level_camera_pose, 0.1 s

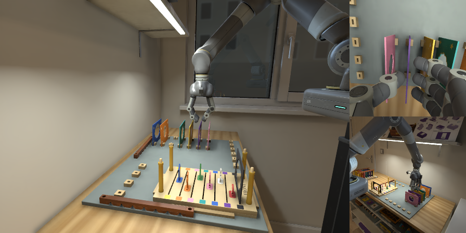R 129 201 922, 0 100 0, -98 0 21, 12, tips 0 -17 176, 30 18 178, 0 19 178, -30 18 178. Base. Camera 361, 0 21 98, 100 -1 0
R532550480500600500402500521012t500500500i500500500m500500500r500500500 B500500500

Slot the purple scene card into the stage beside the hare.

R532555480500600500402500521012t500500501i500499499m500500499r500499499
